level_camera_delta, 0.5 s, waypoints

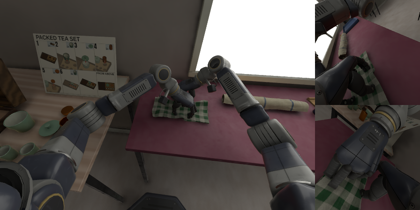R 132 489 467, 0 100 0, -99 0 16, 49, tips 15 15 124, 23 79 125, 7 79 125, -10 40 66, -21 39 59. L 119 489 380, 0 100 0, -99 0 16, 48, tips 15 -15 124, 24 -78 125, 6 -78 125, -10 -40 66, -21 -39 60. Base. Camera 1285, 0 74 67, 100 0 0

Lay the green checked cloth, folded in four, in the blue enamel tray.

R500503500500500500490t500505500i501495500m500495500r500500499l500500500 L500503501500500501490t500495501i500505500m500505500r500500500l500500500 B500500500
